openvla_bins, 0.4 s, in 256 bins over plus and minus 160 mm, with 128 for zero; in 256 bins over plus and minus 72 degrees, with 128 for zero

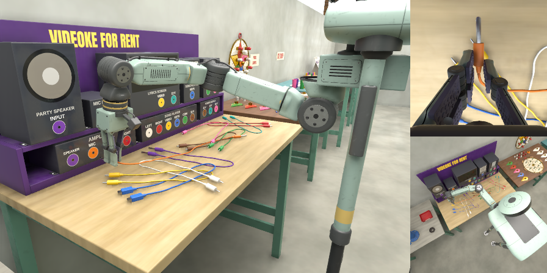R -261 60 798, -14 92 37, 51 -26 82, 13. Base. Camera 369, 1 -95 -31

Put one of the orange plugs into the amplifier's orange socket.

116 123 142 128 130 128 1 128 128 128
